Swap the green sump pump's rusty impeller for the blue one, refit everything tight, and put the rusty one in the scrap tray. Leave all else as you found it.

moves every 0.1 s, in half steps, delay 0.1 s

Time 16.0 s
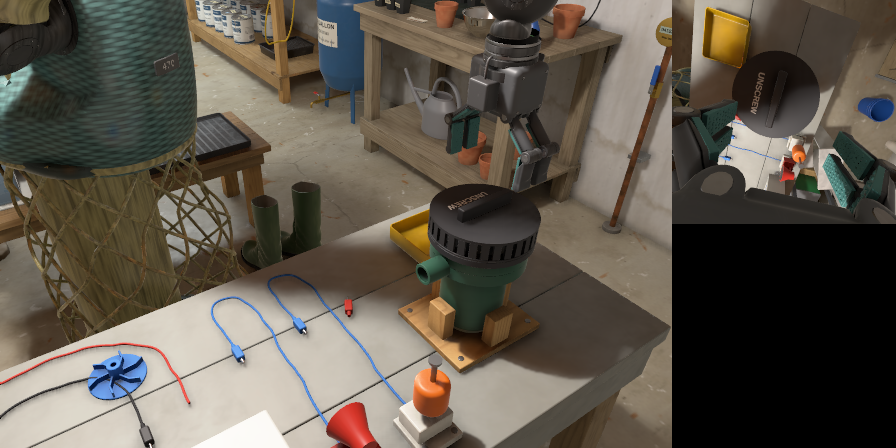C534 R549588418500600500553500415112e455464453

R497498495
hold
R498500498
hold
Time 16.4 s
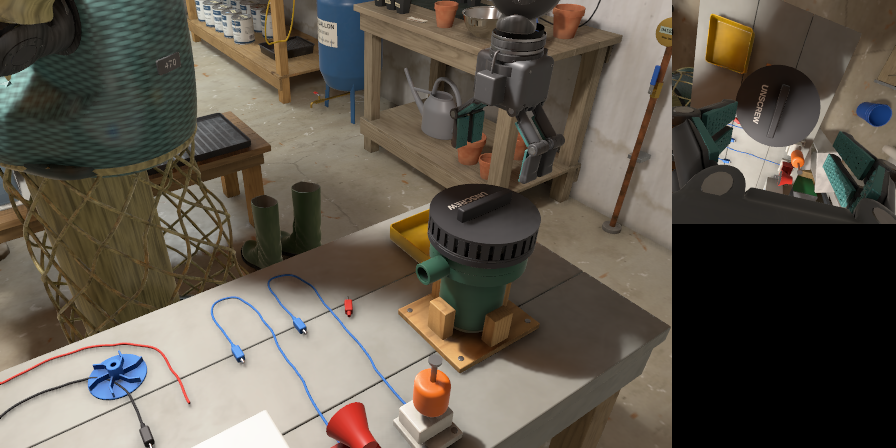C534 R551588421500600500555500416112e457463456

hold
hold
hold
R495502507500502500500
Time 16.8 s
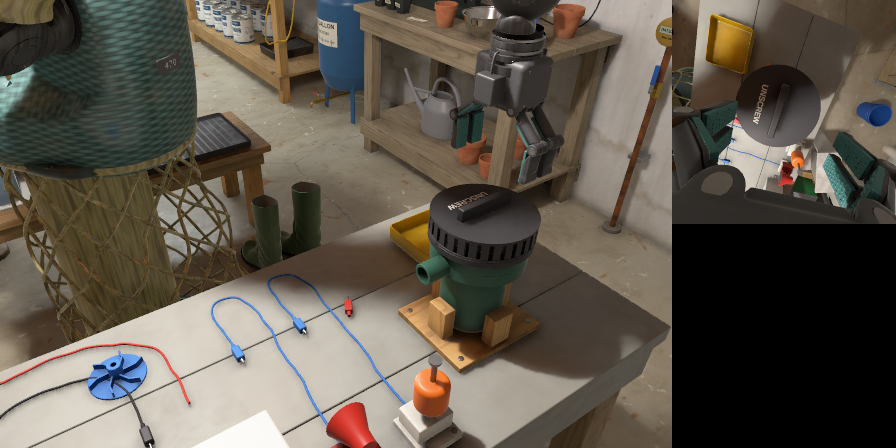C534 R551588421500600500555500416112e457463455

R491508516500504500464
R491524514
R495542507500502500460
R500560502500500500460
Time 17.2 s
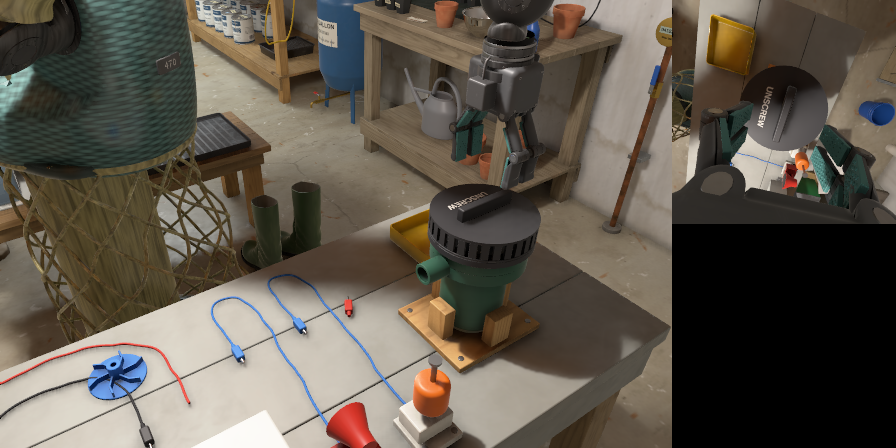C534 R549591423500600500553500415073e457463457

R500566502500500500473
R500548502
R498526502
R498510500
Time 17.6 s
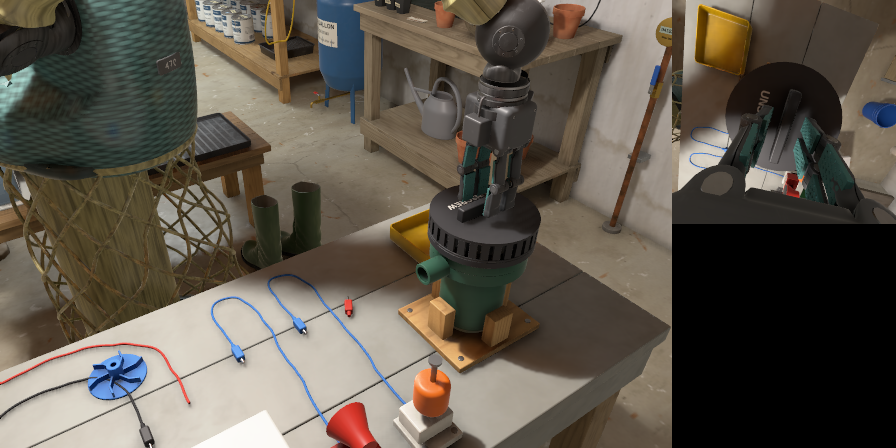C534 R549603423500600500553500415040e462469456

hold
hold
R500500502500500500460
hold
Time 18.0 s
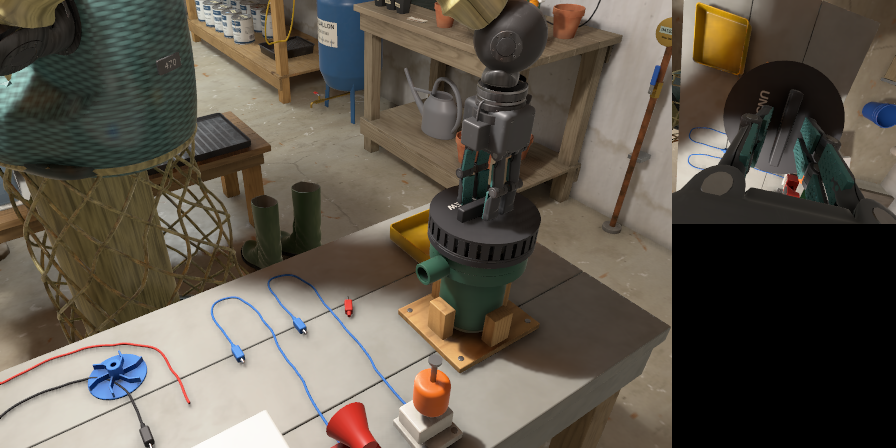C534 R549604423500600500553500415040e462470456

hold
hold
hold
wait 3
R500498500500492500500
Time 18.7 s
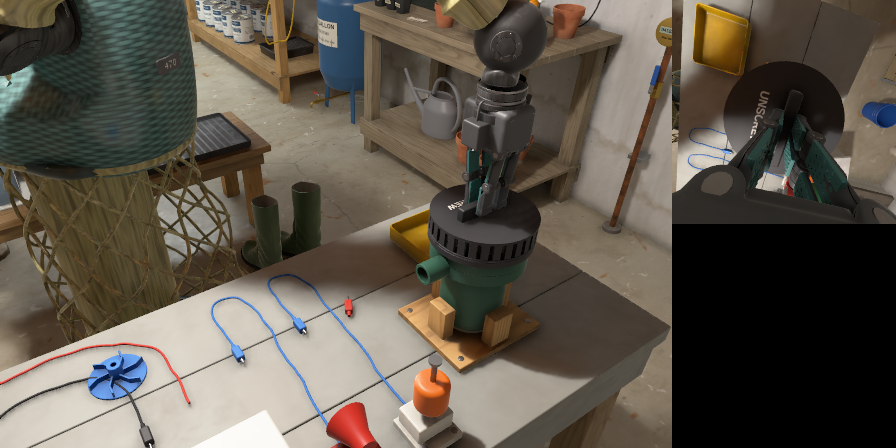C534 R549604423500600500553500415014e462470456

R500498500500484500500
R500498500500476500500
R500498500500470500500
R498498500500464500500e491498467
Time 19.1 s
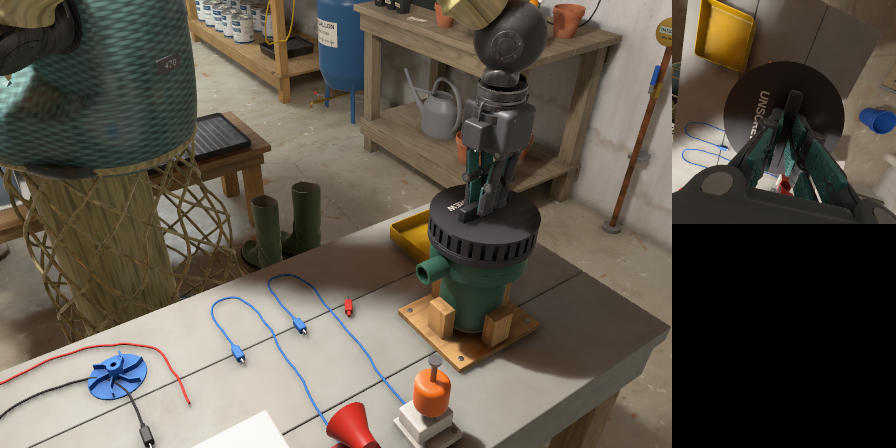C534 R549604423500600500561500420014e462470454

R498498500500458500500
R498498500500446500500
R498498500500434500500
R498498500500418500500
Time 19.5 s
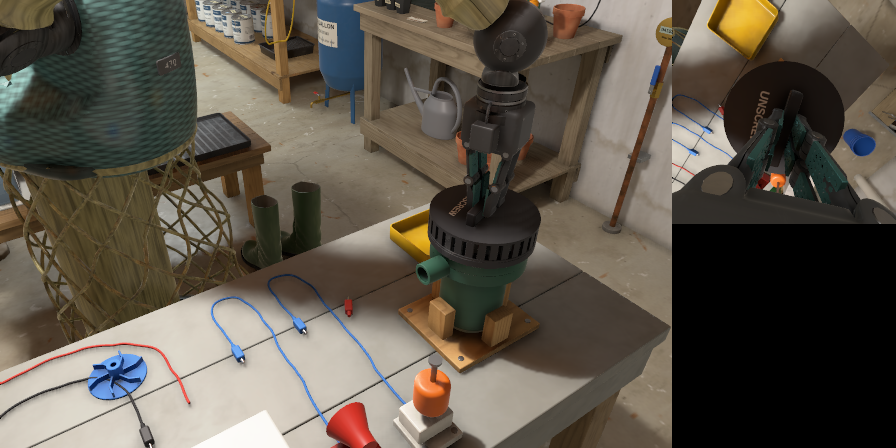C534 R549604423500600500583500444014e460469447

R498498500500404502500e481506430
R498498500500398502500
R498498500500398502500
R496498501500398502500e480518426
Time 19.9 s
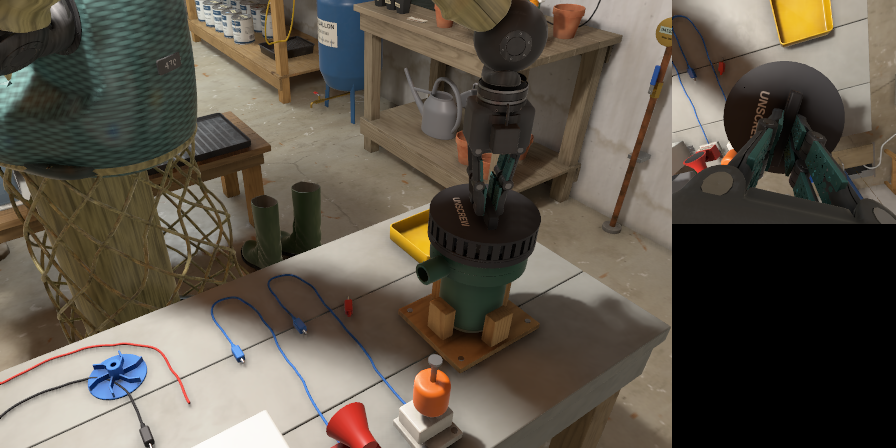C534 R549604423500600499599500511014e456470434

R496498501502398502500
R496498501502398502500
R496498501502398502500
R496498501500398502500e484534432
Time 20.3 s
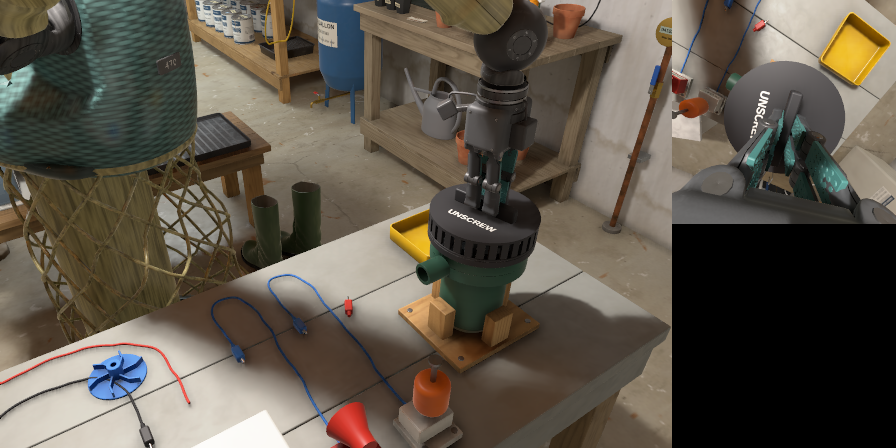C534 R550604423501600499563500578014e453474420

R496498501500398502500
R496498501500398502500
R496498499501398504500
R496498499501398504500e486540446
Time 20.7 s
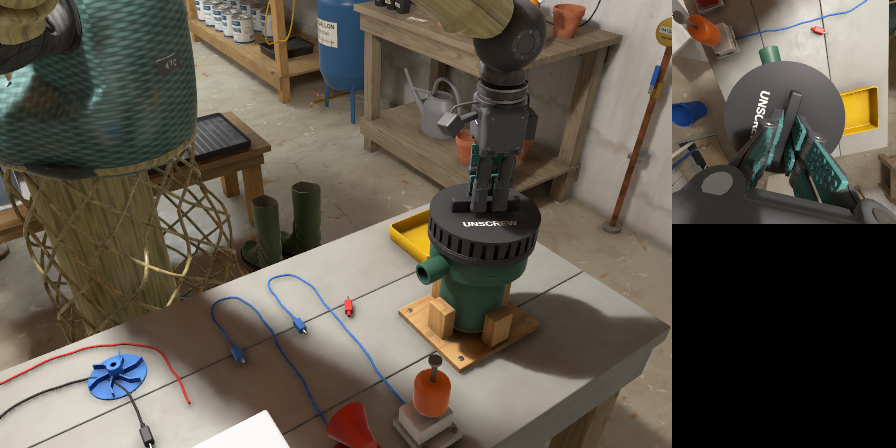C534 R550604424501600500489501599014e449481407

R496498499500398502500
R496498499498398502500e490540455
R496498499498398502500
R496498499498398502500
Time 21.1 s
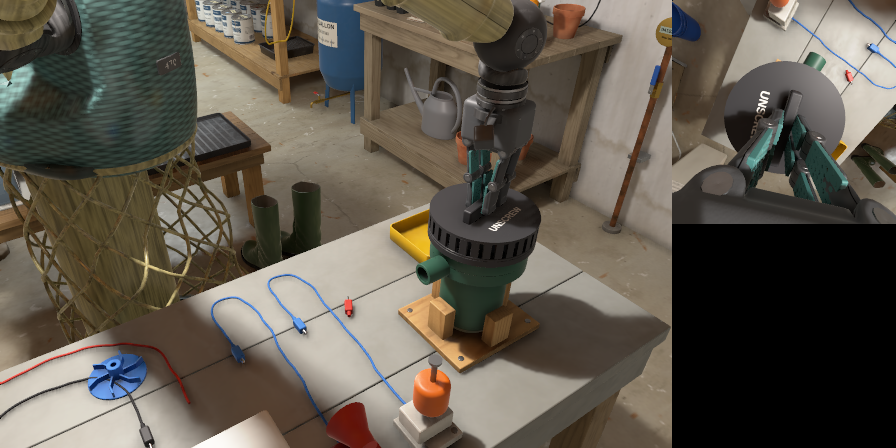C534 R550604424501600500422501563014e446489396

R496498499498398502500e493536469
R497498497498398502500
R497498497498398502500
R498498498498398500500e495534475
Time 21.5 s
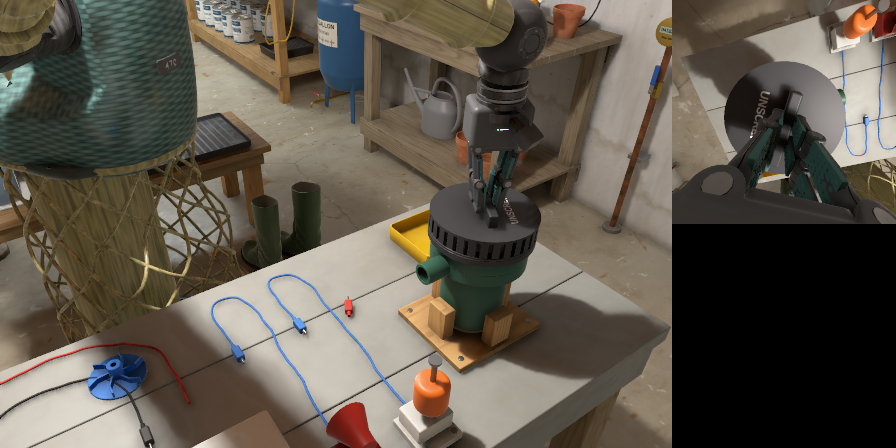C534 R549604424501600501401501489014e445497389

R498500498498398500500
R498500498498398500500
R498500498498398500500e496530480
R500500498498398500500
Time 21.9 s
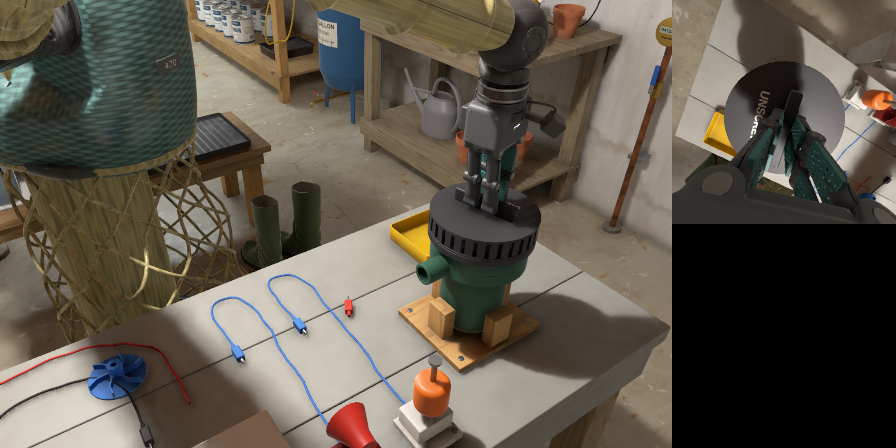C534 R549603424500600501438500422014e444504384

R500500498500400498500e494526483
R500500498500412498500
R500500500500428498500e496518489
R500500500500458498500
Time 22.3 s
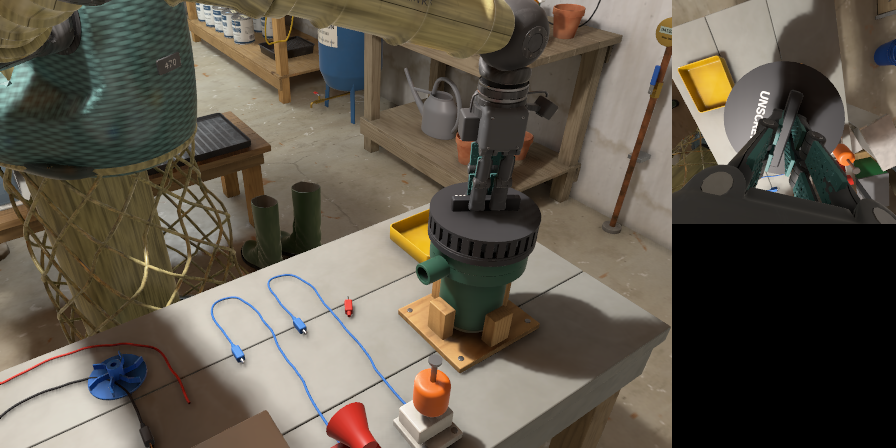C534 R549603423500600500507500400014e443510381

R500500500500486498500
hold
hold
R498500500500500498518
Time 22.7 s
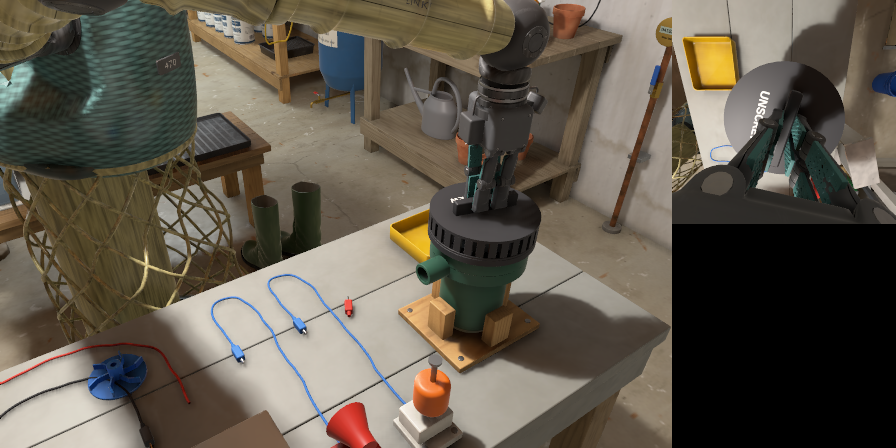C534 R549603423500600500526500403014e443511380

hold
hold
hold
hold
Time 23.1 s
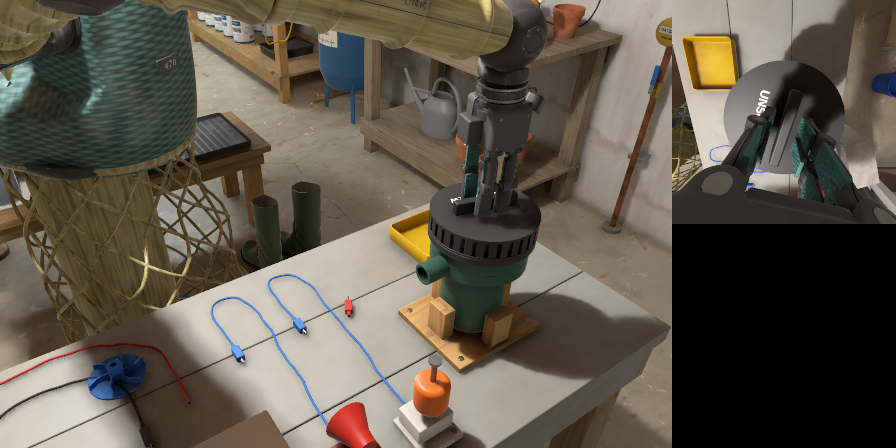C534 R549603423500600500526500403032e442511380

hold
R500486500500504500500
R500460500500510500500
R500456502500526500500e495478505
R500478502500550500500e499484506
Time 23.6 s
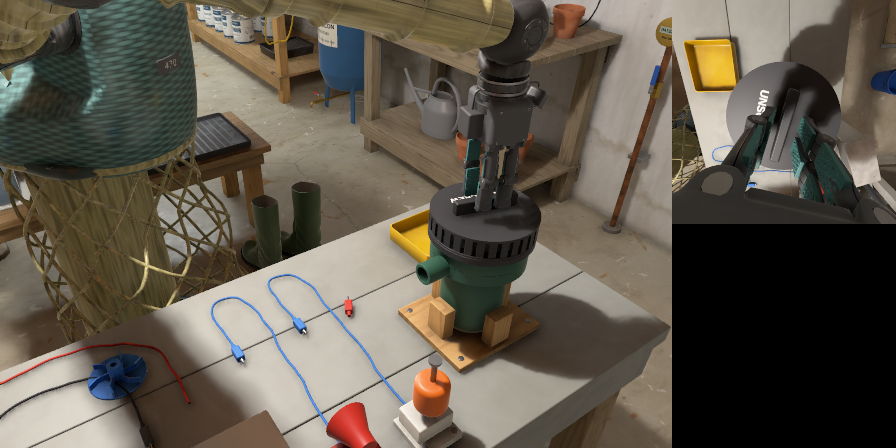C534 R549600423500600500523500403032e442509380

R500496500500574500500e502482510
R500502500500592500500
R500500502500602500500e506472519
R500496502500604500500
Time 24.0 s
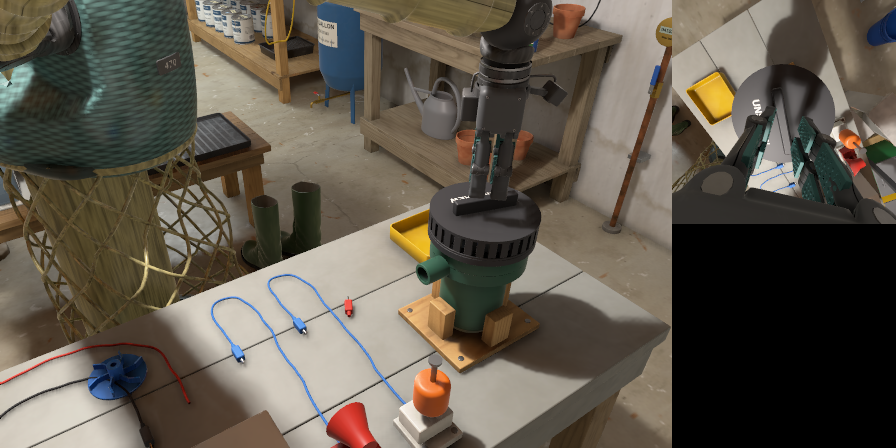C534 R549597423500600500470500405032e442504382

R500498502500604500500
R500500500500606500500e503468522
R500500500500606500500
R500498500500604500500
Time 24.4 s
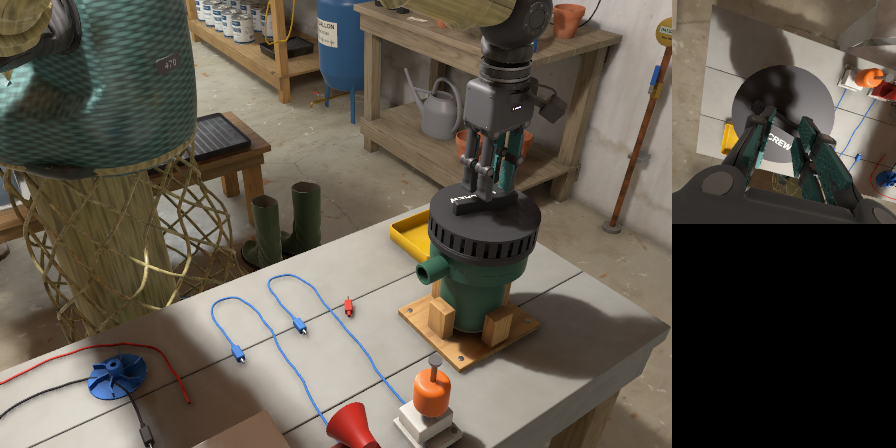C534 R549597423500600500411500455032e443497387

R500498502500604500500e503468526
R498498502500604500500
R498500500500604500500
R500498500500604498500e508464537
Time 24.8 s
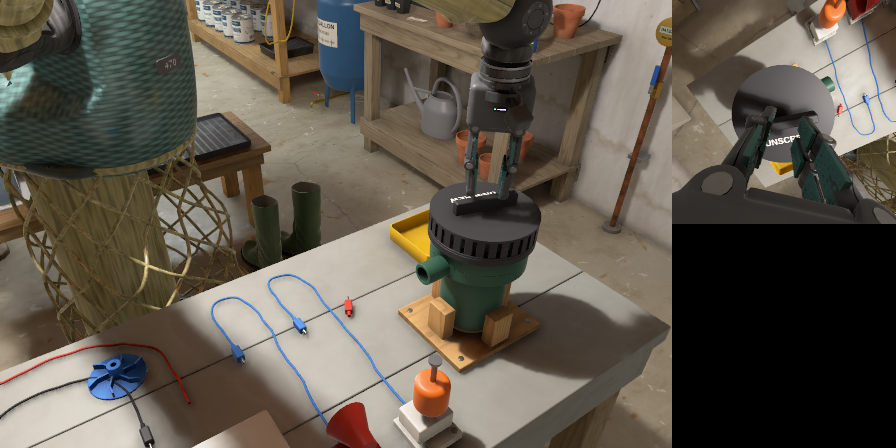C534 R549597423500600500406500533032e444490393

R500500502500604500500
R500500502500604500500
R500498500500606500500e510464547
R500498502500606500500
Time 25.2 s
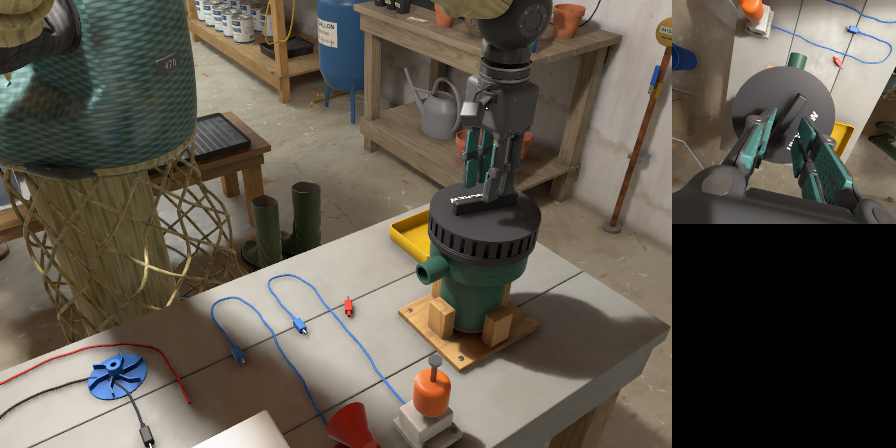C534 R549597423500600500458500591032e446481403

R500498500500604500500
R500500500500604500500e512468555
R500498500500604500500
R500500500500604500500
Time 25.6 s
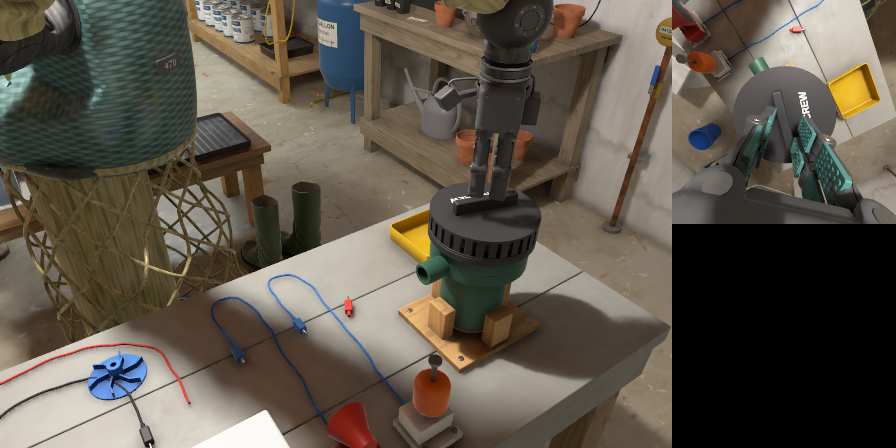C534 R549597423500600500536500593032e448474414

R500498502500604500500e516474564
R498500502500604500500
R500500500500604500500
R500498500500604500500e516486568
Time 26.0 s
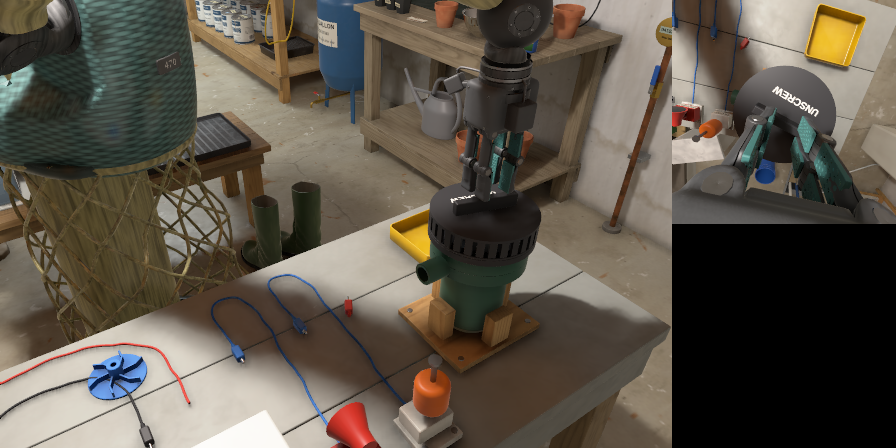C534 R549597423500600500588500548032e452468429

R500498502500604500500
R500500502500604500500
R500500500498604500500e519496572
R498500500498604500500
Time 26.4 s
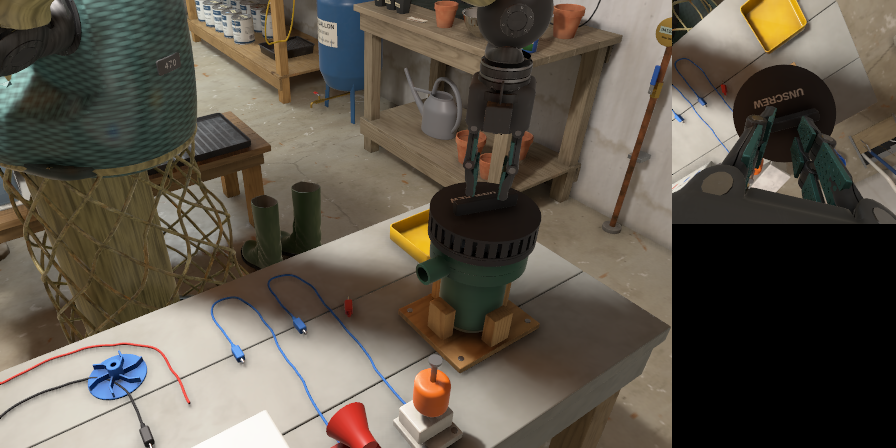C534 R549597423500600501595500470032e456466444

R498500500500598500500
R500500502500584500500
R500508502500560500500
R500526500500534500500
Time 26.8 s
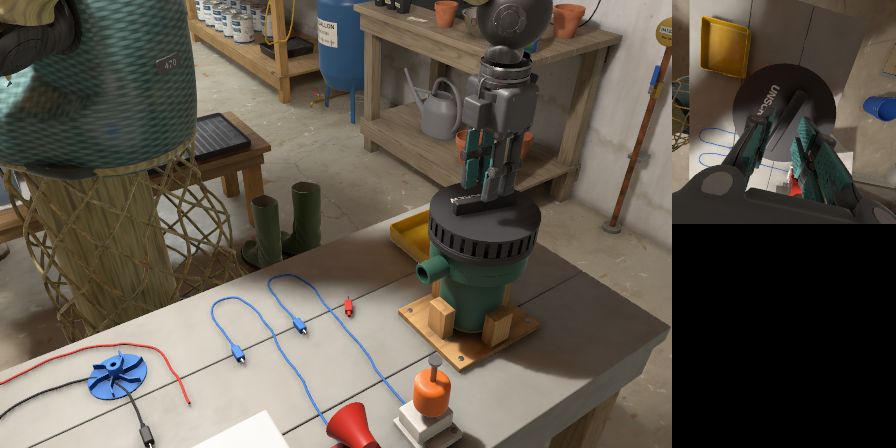C534 R549597423500600500542500409032e460467459

R500534498500516500500
R500526498
R498514502
R498504502
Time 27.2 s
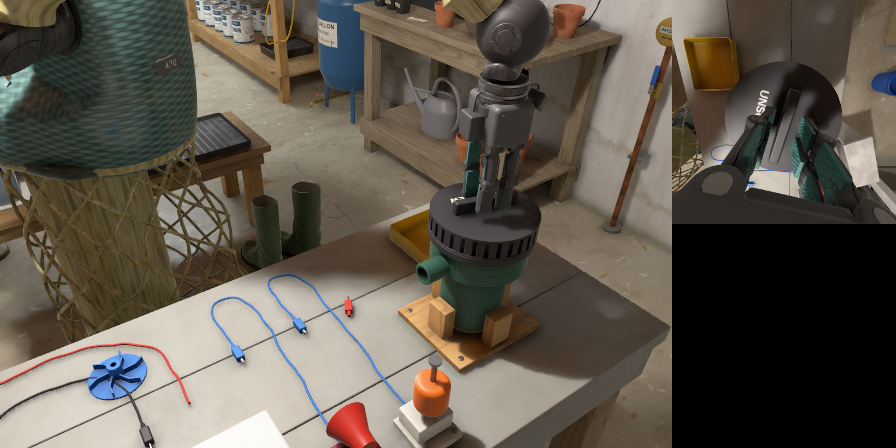C534 R549603423500600500525500403032e463470462

hold
R500500500500500500468
hold
hold
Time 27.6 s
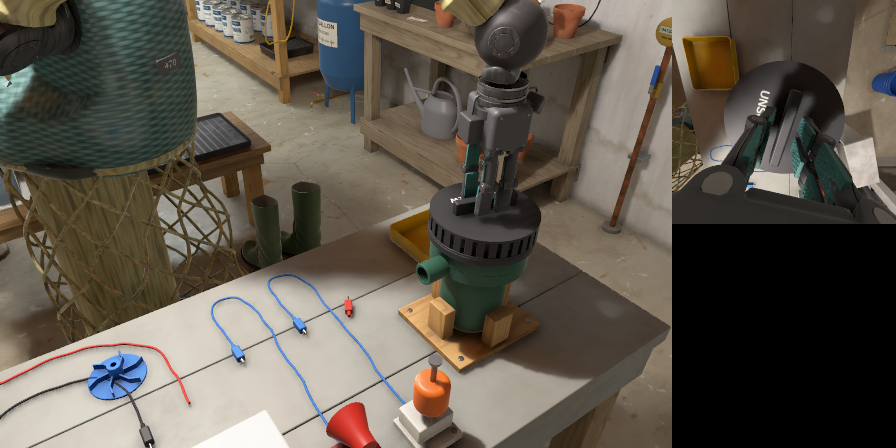C534 R549603423500600500526500403032e463470462

hold
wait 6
R500498502
Re497496495
hold
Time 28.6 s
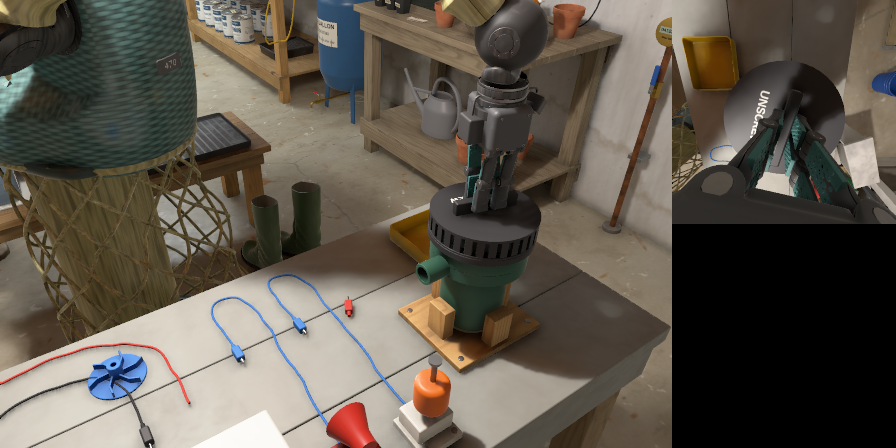C534 R549603423500600500526500403014e463470462

hold
hold
R500498502500468498500
R500498502500434500500
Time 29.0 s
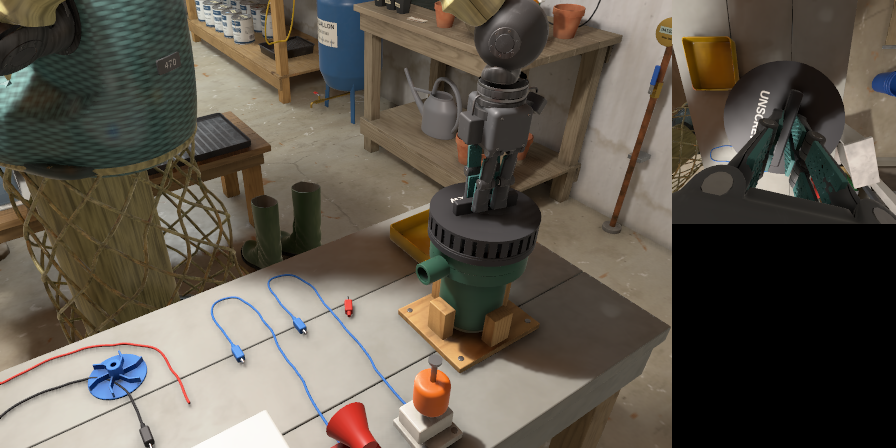C534 R549603423500600500526500403014e463470461

R500498502500412500500
R500498502500400500500e479494429
R500498502500394500500
R498498502502392500500
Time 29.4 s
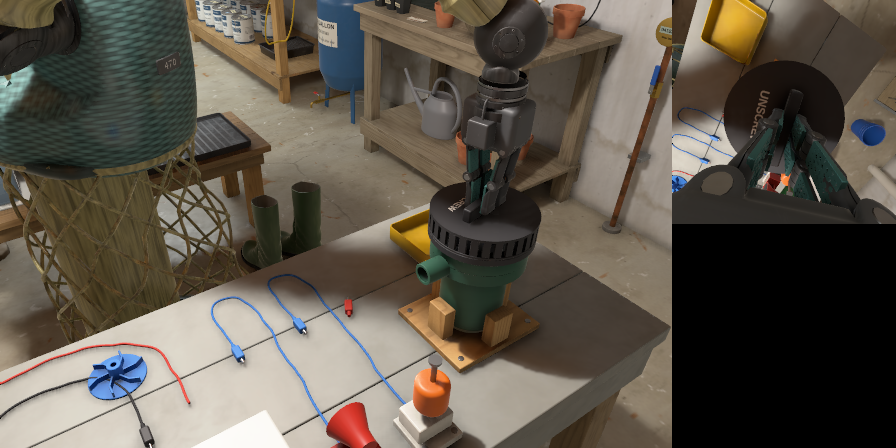C534 R549603423500600499577499436014e460469450

R499498504502394502500
R499498504502394502500e479512419
R499498504502392502500
R497498505502392502500
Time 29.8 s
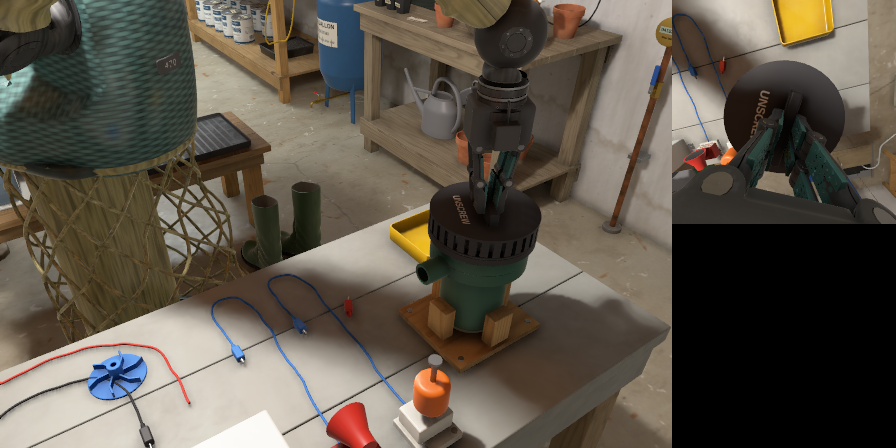C534 R549603423500600499599500512014e456470434

R497498505502392502500e479526421
R497498505502392502500
R495498503502394502500
R495498503501392504500e483536428
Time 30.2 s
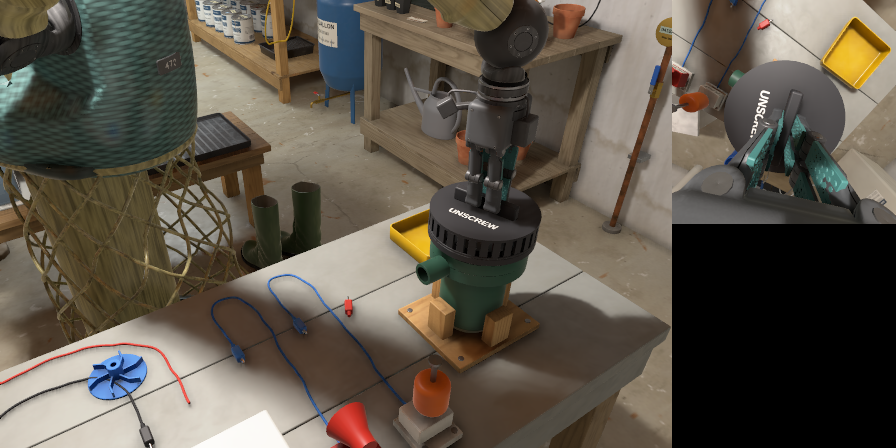C534 R550603423501600499558500581014e452474419

R495498503501392504500
R494498501501394504500
R494498501501394504500
R494498501501392504500e486544446
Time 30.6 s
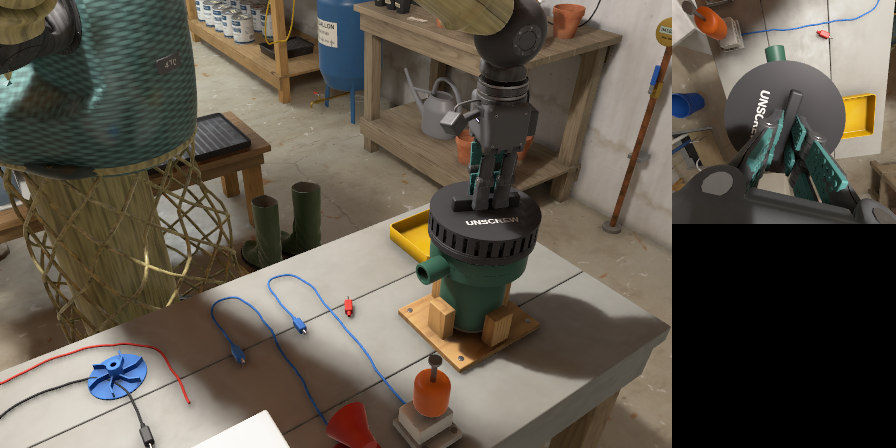C534 R550603424501600499480501598014e449481406

R494498499501392504500
R496498499499394504500e490542455
R496498499498394502500
R496498499498392502500
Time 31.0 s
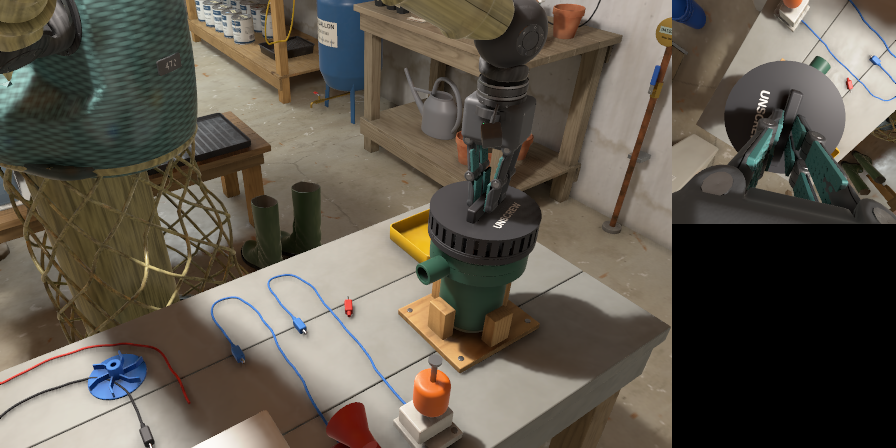C534 R550603424501600500421501561014e446490395

R496498499498392502500e493538469
R498498498498394502500
R498498498498394500500e494536473
R498498498498392500500
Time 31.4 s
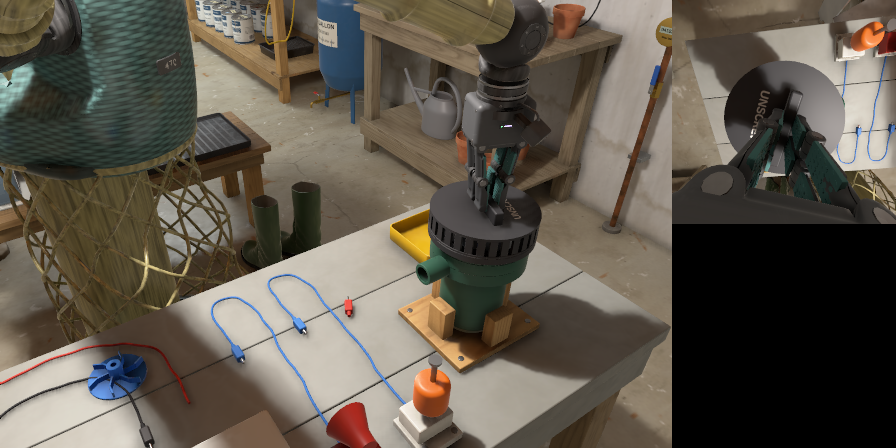C534 R549602424500600501403500474014e444498388

R500498498498396500500e495532478
R500498498498398500500
R500498498500398500500e494526483
R500498500500400500500e494528483
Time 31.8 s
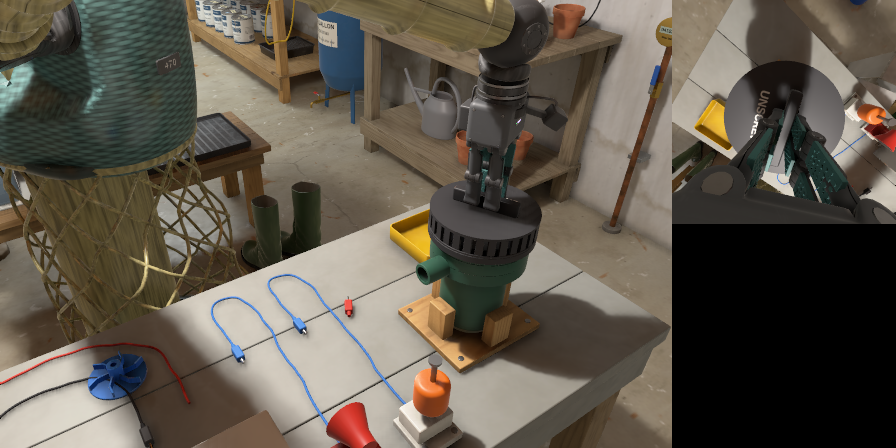C534 R549602424500600500452500412014e443505383

R500498500500410500500
R500498500500422500500
R500498502500450498500e498516490
R500498502
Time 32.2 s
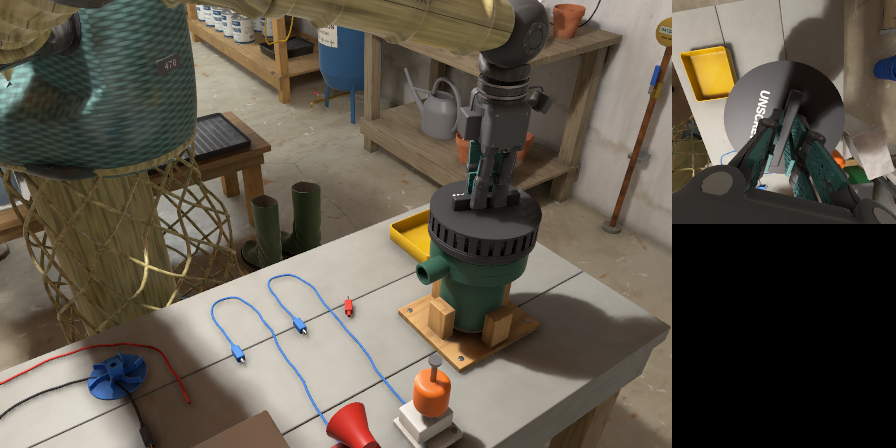C534 R549602423500600500513500401014e443510380

hold
hold
R500498502500500500518
hold
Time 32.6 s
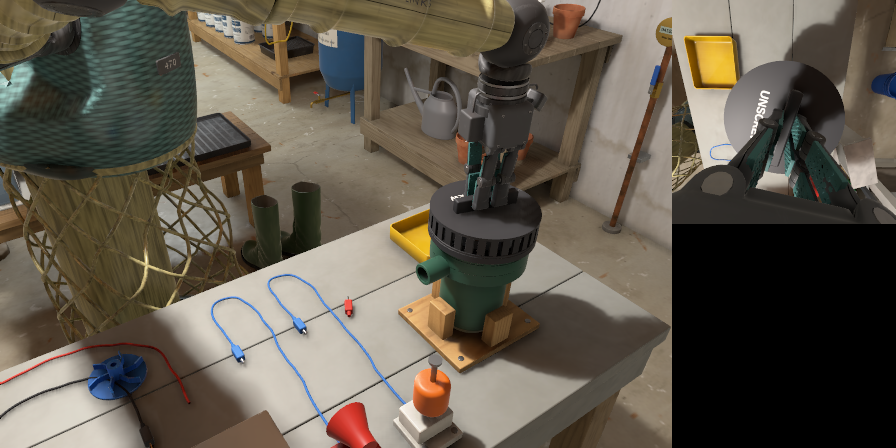C534 R549602423500600500527500404014e442512379

hold
hold
R500490500500502498500
R500468500500508498500
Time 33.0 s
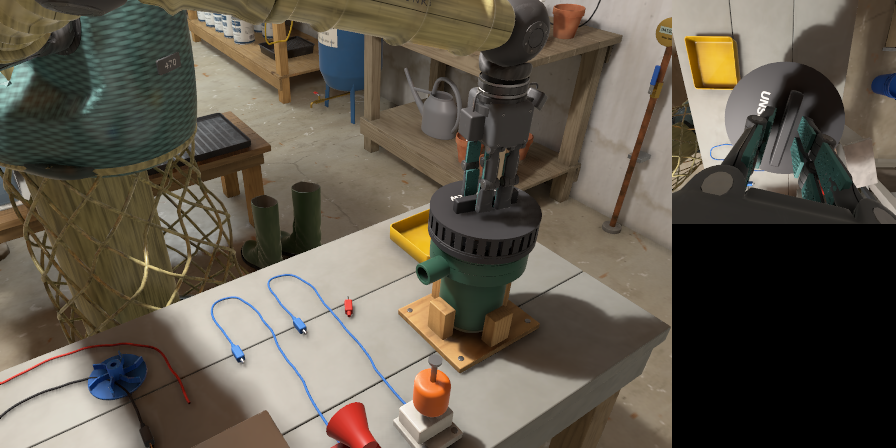C534 R549602424500600500527500404032e443511380

R498456500500522500500
R498472502500546502500
R500492502500570500500e502482510
R502502500500588500500e502482512
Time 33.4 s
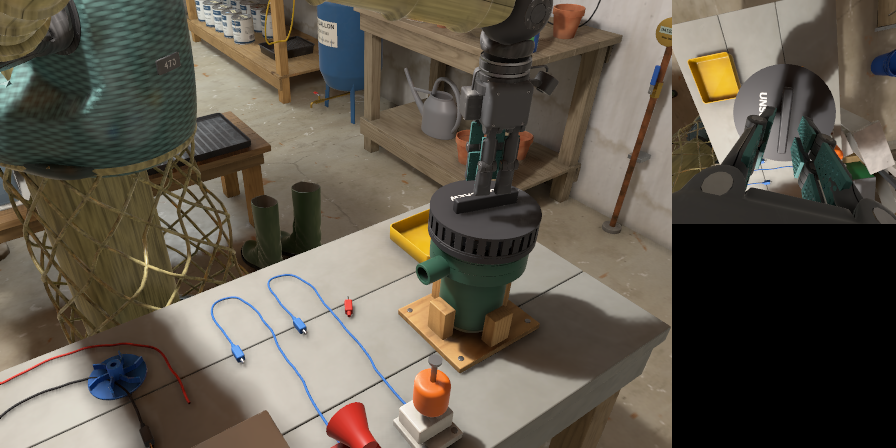C534 R549595424500600500501500400032e441506381

R500502500500598500500
R498498500500602500500e504470518
R498498502500604500500
R500498502500604500500e503468522
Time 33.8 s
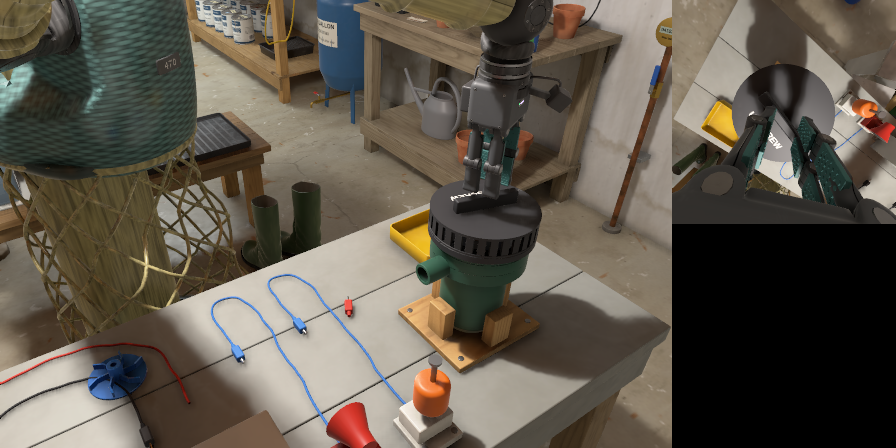C534 R549596423500600500433500426032e442501384

R500500500500606500500
R500500500500608500500e503466526
R500498502500608500500
R500498502500608500500e507464531
